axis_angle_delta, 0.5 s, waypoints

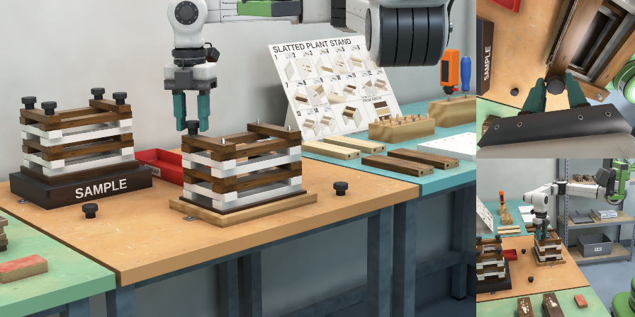R 809 121 977, 0 0 -100, -76 -65 0, 38. Base. Camera -577 856 1280, 83 -50 -23, -52 -85 -3

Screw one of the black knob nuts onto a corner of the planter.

position: 0.0 -0.1 0.1; rotation: 0.00 0.00 1.00 65.1
base: 0.0 0.0 0.0
